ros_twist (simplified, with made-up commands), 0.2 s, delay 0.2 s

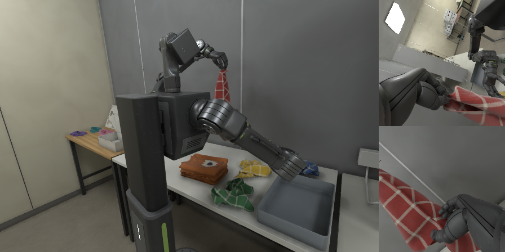R 438 54 356, 25 97 -1, 97 -25 0, 36, tips 13 15 104, 17 63 106, 3 64 105, -11 65 102, -23 66 92. L 476 101 592, 35 -34 -87, 24 93 -26, 0, tips 12 -30 105, 18 -40 105, 3 -41 106, -11 -38 102, -24 -40 92. Base. Camera -357 -608 547, 60 76 -25, 77 -63 -6

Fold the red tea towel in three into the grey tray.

right_twist: {linear: {x: 0.013, y: 0.036, z: 0.000}, angular: {x: 0.00, y: 0.00, z: 0.00}}
right_gripper: {position: 0.036}
right_thumb: {thumb_x: 0.000, thumb_y: 0.000, thumb_z: 0.000}
right_index: {index_x: 0.000, index_y: 0.000, index_z: 0.000}
right_middle: {middle_x: 0.000, middle_y: 0.000, middle_z: 0.000}
right_ring: {ring_x: 0.000, ring_y: 0.000, ring_z: 0.000}
right_little: {little_x: 0.000, little_y: 0.000, little_z: 0.000}
left_twist: {linear: {x: 0.000, y: 0.000, z: 0.000}, angular: {x: 0.00, y: 0.00, z: 0.00}}
left_gripper: {position: 0.000}
left_thumb: {thumb_x: 0.000, thumb_y: 0.000, thumb_z: 0.000}
left_index: {index_x: 0.000, index_y: 0.000, index_z: 0.000}
left_middle: {middle_x: 0.000, middle_y: 0.000, middle_z: 0.000}
left_ring: {ring_x: 0.000, ring_y: 0.000, ring_z: 0.000}
left_little: {little_x: 0.000, little_y: 0.000, little_z: 0.000}
cmd_vel: {linear: {x: 0.000, y: 0.000}, angular: {z: 0.00}}
